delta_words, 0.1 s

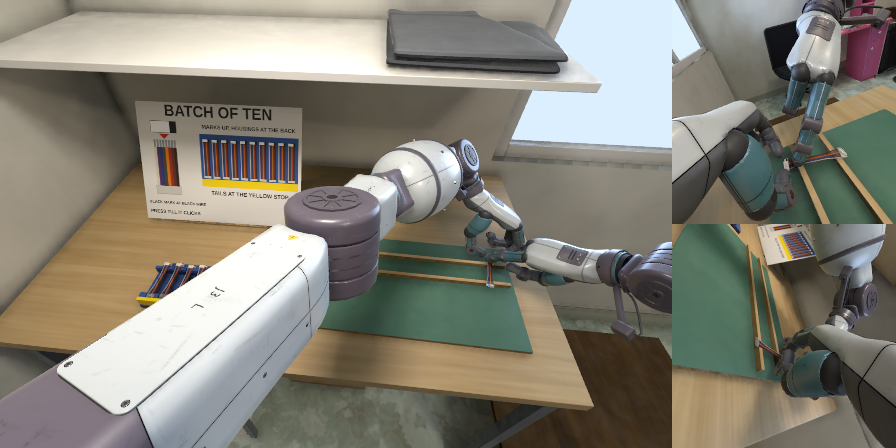R 428 594 429, 12 91 40, -77 -17 62, 0, tips 45 96 117, 41 138 149, 8 50 80. L 371 617 490, 0 94 -34, -99 5 16, 9, tips 24 -37 134, 26 -79 135, 9 -54 93. Base. Head 0 46. Camera 630, 0 72 70, 100 0 0

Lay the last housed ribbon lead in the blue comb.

R right 2 up 16 near 1 tipaway 0t500500501i499499500m500500500 L right 0 open 1t501500500i500500500m500500499
